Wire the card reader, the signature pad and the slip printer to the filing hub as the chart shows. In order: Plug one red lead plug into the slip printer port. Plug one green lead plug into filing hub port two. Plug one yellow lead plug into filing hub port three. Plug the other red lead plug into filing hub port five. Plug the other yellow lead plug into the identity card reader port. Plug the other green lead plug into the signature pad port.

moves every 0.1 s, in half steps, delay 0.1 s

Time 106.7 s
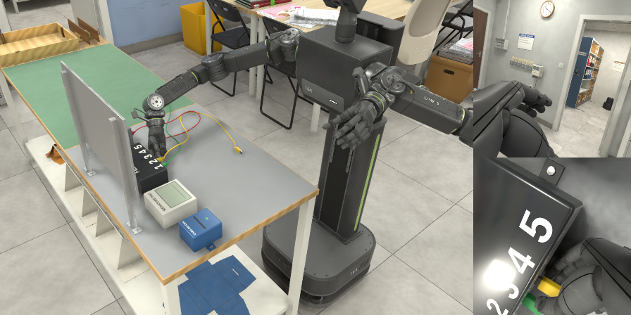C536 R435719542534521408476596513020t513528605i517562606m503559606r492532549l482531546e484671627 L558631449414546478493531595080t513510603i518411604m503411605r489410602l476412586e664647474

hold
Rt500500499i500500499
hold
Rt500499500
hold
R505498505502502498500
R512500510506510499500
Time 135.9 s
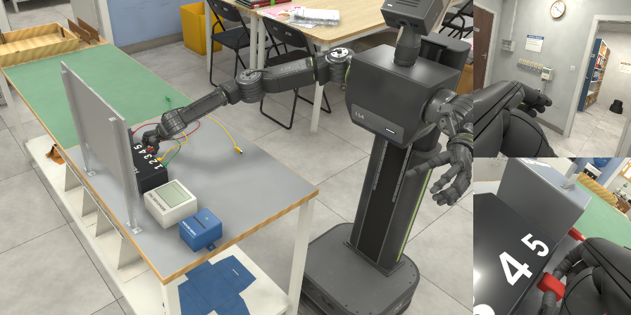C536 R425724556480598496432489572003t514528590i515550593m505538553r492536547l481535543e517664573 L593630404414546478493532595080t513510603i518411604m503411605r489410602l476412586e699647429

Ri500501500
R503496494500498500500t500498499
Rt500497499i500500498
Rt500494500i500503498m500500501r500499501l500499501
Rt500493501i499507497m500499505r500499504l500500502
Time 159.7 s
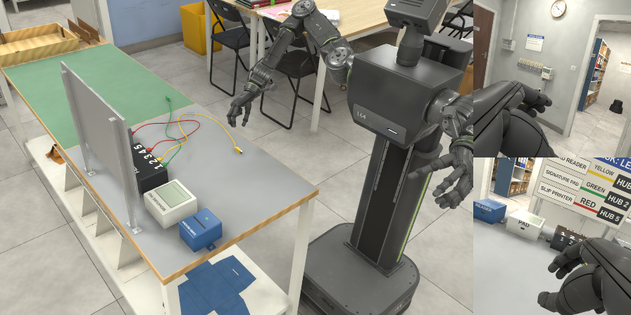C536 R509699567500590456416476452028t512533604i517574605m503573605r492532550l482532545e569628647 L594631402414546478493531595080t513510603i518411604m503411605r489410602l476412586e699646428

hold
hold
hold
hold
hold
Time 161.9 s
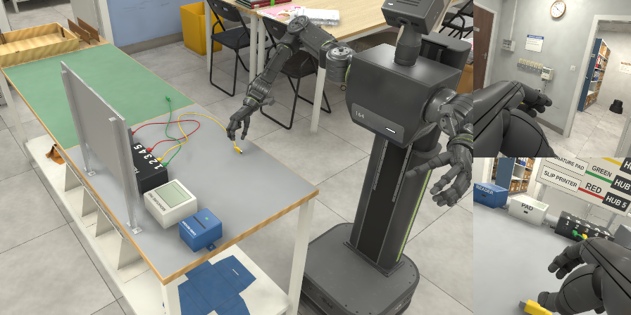C536 R508715568500590455416476452028t512533604i517574605m503573605r492532550l482532545e568644649 L593630403414546478493531595080t513510603i518411604m503411605r489410602l476412586e699647429

R500550502
R500556500
R502552500
R502542500
R502526502
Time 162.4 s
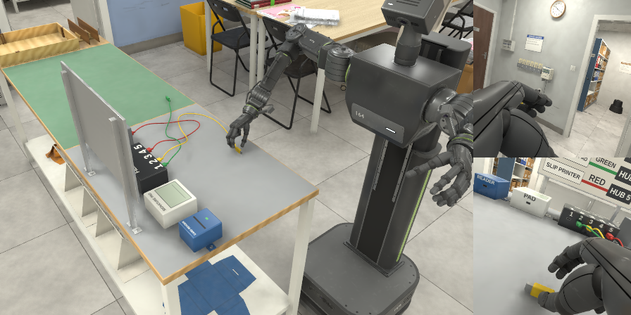C536 R508724568500589455416476452028t512533604i517574605m503573605r492532550l482532545e568652649 L593630403414546478493531595080t513510603i518411604m503411605r489410602l476412586e699647429

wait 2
Rt499498500
hold
R498504500t498498500
Rt498496502i500487500m500488500
Rt500502500i501488501m500489501
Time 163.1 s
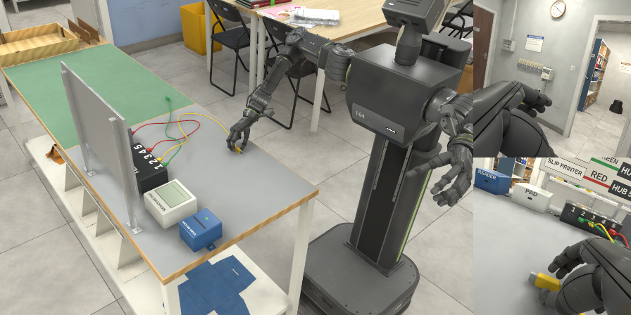C536 R509727569500589455416476452025t514536603i517574605m503573605r492532550l482532545e568655648 L594630403414546478493531595080t513510603i518411604m503411605r489410602l476412586e699647429

Rt502513495i501489501m500489501
Ri500489500m500490500
Ri499490499m500490499
Rt501506497i499486497m500488498
Rm500488498
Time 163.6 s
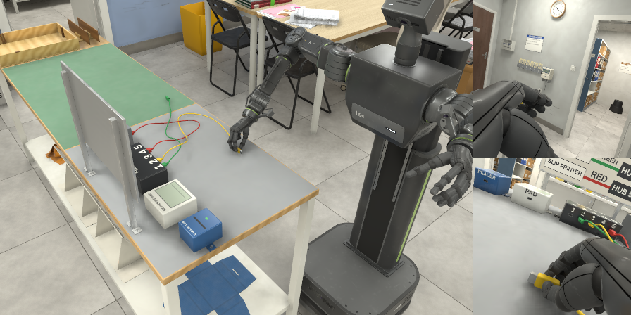C536 R508727568500589455416475452005t515543601i518560607m503561606r492532550l482532545e568655648 L593630403414546478492531595080t513510603i518411604m503411605r489410602l476412586e699647429

Rt501508496
Rt501510495m500491498
Ri500490498
Rm500492498
hold
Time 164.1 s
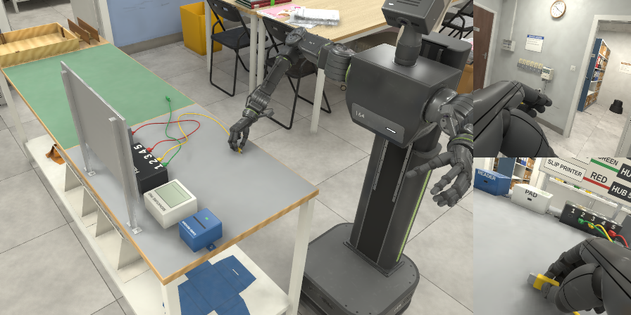C536 R508727568499589455416475451004t515542601i518558606m503558606r492532550l482532545e568655648 L593630403414546478492531595080t513510603i518411604m503411605r489410602l476412586e699647429

hold
R502490500
R502472500499502496500
R497456495496502489500
R496450489492502485500m500493498
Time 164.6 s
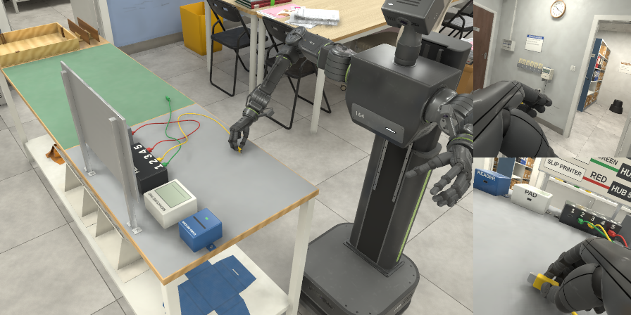C536 R508725568500589455416476452003t516542601i518558607m503557606r492532550l482532545e568654648 L593630403414546478493531595080t513510603i518411604m503411605r489410602l476412586e699647429

R494460485493502483500m500492498
R494472485492504485500t500510495m500491498
Rt499511495
R499492496m501491497
Rt498511494
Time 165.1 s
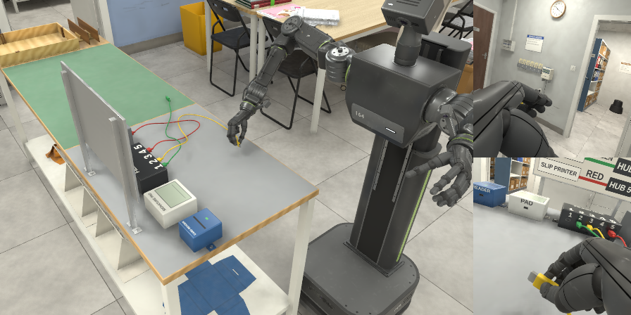C536 R507718566508587451413483455002t516541602i518558607m502555607r492532550l482532545e562643647 L593630403414546478492531595080t513510603i518411604m503411605r489410602l476412586e699647429

R502498500
hold
hold
hold
hold
Re502506500
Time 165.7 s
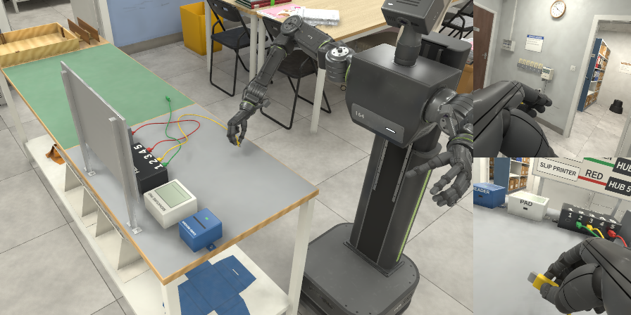C536 R507717566508587451412483455002t515541601i518558607m503554607r492532550l482532545e562643647 L593630403414546478493531595080t513510603i518411604m503411605r489410602l476412586e699647429

Re508516503
Re513522508
R500498500498500498500e510518504
R499496494495500491500e490500496 Le500502500
R492494488491504482500
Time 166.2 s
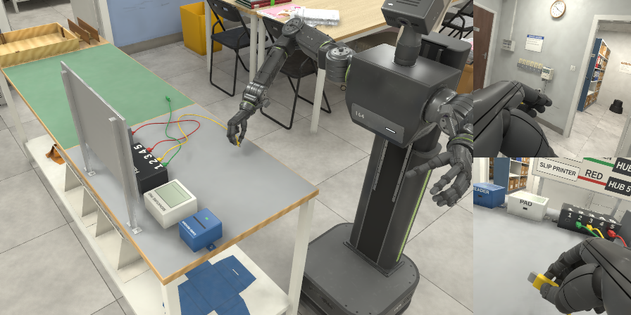C536 R507717566508587451412483455002t515541601i518558607m503554607r492532550l482532545e564646647 L593630403414546478493531595080t513510603i518411604m503411605r489410602l476412586e699647429

R487492480487506471500e471502489
R482490473482508464500e475516490
R483486467478508460500
R484484465479508458500
R484484465477510458500
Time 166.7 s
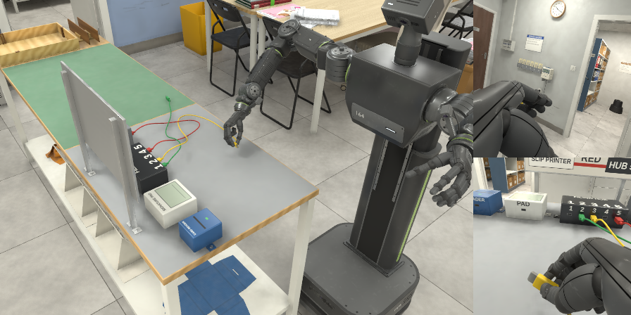C536 R505716561523578442409497459002t515541601i518558607m503554607r492532550l482532545e559647645 L593631403414546478493531595080t513510603i518411604m503411605r489410602l476412586e699647429

R484486465477510458500
R484486465477510458500
R484488465479508456500
R484488465479510456500
R484488463479510458500
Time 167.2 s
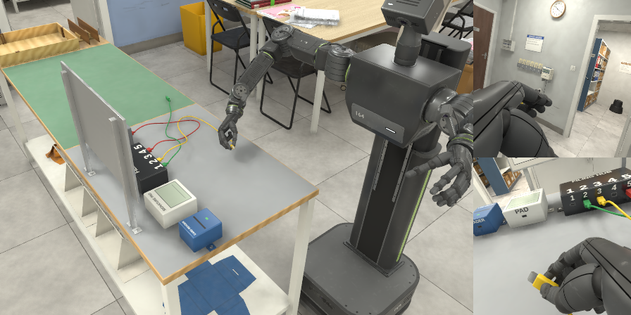C536 R502712553540558429409520464002t515541601i518558607m503554607r492532550l482532545e551651641 L593630403414546478493531595080t513510603i518411604m503411605r489410602l476412586e699647429

R487488459481512458500
R488490460482512461500
R493492466487510467500
R497494471492508476500
R498496475495508481500
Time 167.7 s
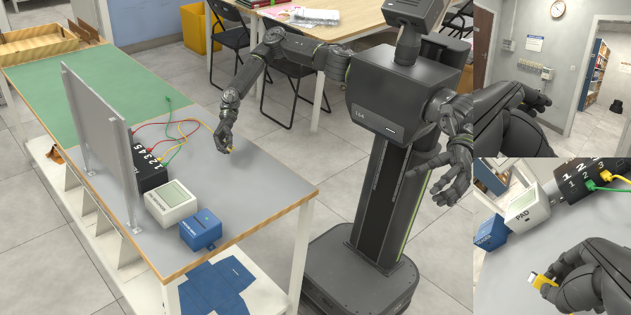C536 R499710544549534419415542467002t515541601i518557607m503554607r492532550l482532545e543650635 L593630403414546478493532595080t513510603i518411604m503411605r489410602l476412586e699647429

R500496478497508483500
R500496474497508481500
R501496458496510473500e474500475
R502498440498514465500
R503500421501520460500
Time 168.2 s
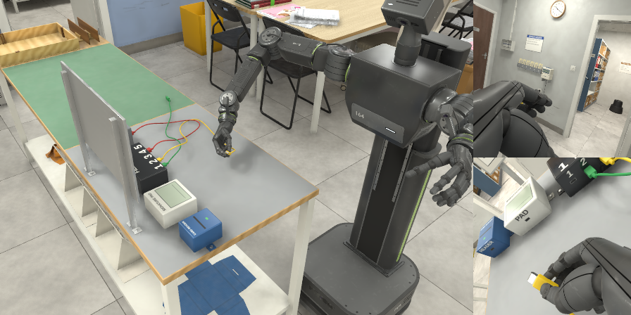C536 R498709538548524416421553470002t515541601i518557607m503554607r492532550l482532545e539650632 L593630403414546478493532595080t513510603i518411604m503411605r489410602l476412586e699647429

R507500412505522458500
R512502405511522459500
R515502399515522460500
R517504395521524461500e438462407
R520504394524524463500e445472404
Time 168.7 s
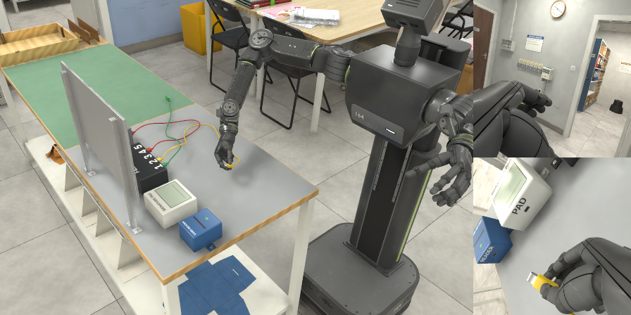C536 R499709520541514410437576483002t515541601i518557607m503554607r492532550l482532545e528646619 L593630403414546478492532595080t513510603i518411604m503411605r489410602l476412586e699647429

R520504394524524463500e453488405
R520504392526524466500e457486393
R518506391526526466500e462492388
R516508391528526466500e468502387
R506518393526524468500e475512382
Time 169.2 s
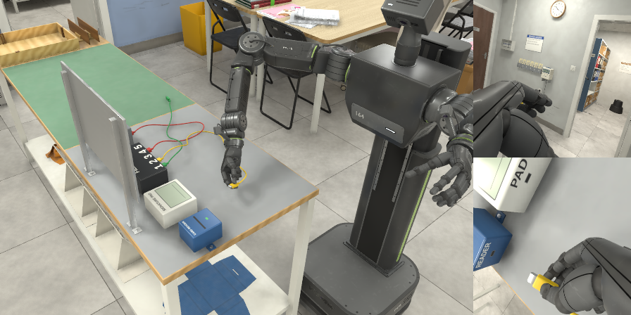C536 R503711497531522408458590507002t515541601i518557607m503554607r492532550l482532545e518642598 L593631403414546478492531595080t513510603i518411604m503411605r489410602l476412586e699647429

R492530399521520473500e482522379
R481536420513514480500
R475534443508508489500
R480522472
R489510490
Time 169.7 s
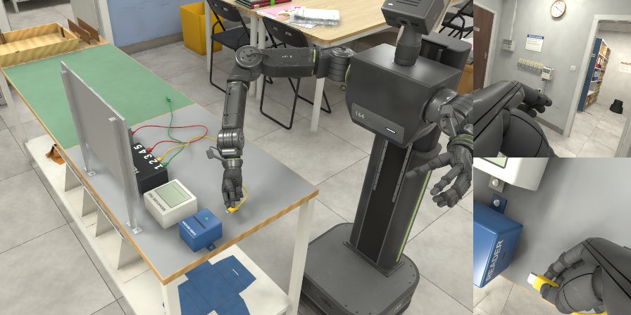C536 R502717477525530408477594524003t515541601i518557607m503554607r492532550l482532545e514647577 L593631403414546478492531595080t513510603i518411604m503411605r489410602l476412586e699647429

hold
R500500502
hold
hold
hold
hold
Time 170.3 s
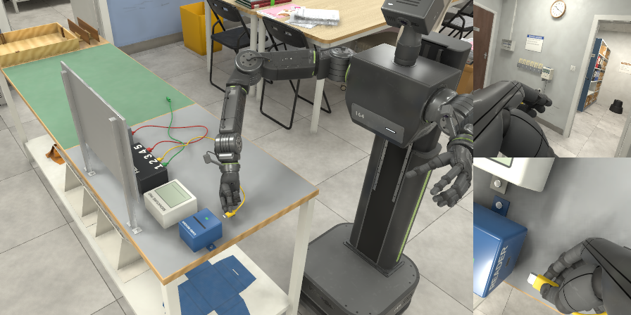C536 R500718476524530408477594525003t515541602i518557607m503554607r492532550l482532545e515648574 L593631403414546478493531595080t513510603i518411604m503411605r489410602l476412586e699647429

R499498504
hold
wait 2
R489500494502498502500
R478500486503498507500
R471500481503498509500
